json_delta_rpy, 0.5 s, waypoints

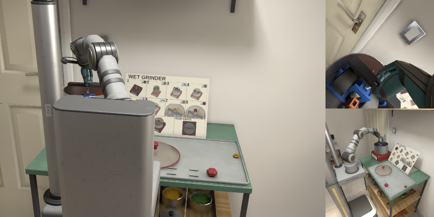R 601 280 1058, 1 0 -100, 100 -1 1, 21, tips 13 24 104, 19 57 105, 5 57 105. Base. Camera -782 -162 1506, 93 6 -37, 8 -100 4

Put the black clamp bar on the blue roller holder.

{"arm": {"position": {"x": -1.3, "y": 0.2, "z": -7.8}, "rotation": {"roll": 0.6, "pitch": 0.2, "yaw": 0.5}, "grip": 0.07, "thumb": {"thumb_x": 2.1, "thumb_y": 16.4, "thumb_z": -5.2}, "index": {"index_x": -1.0, "index_y": -9.8, "index_z": -2.8}, "middle": {"middle_x": 0.3, "middle_y": -7.3, "middle_z": -2.4}}, "base": {"forward": 0.0, "left": -0.2, "turn_left": 0.0}}
